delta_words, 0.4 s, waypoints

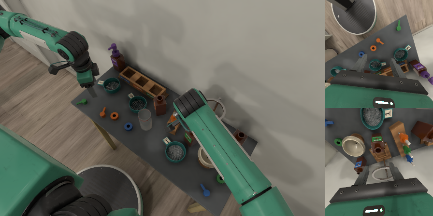R 134 624 311, 29 93 24, -64 0 77, 62. L -281 613 458, -1 100 0, -24 0 97, 70. Base. Camera 1617, 0 86 51, 100 0 0

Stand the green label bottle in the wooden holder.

R left 2 down 60 away 1 cw 4 L right 0 B500500500
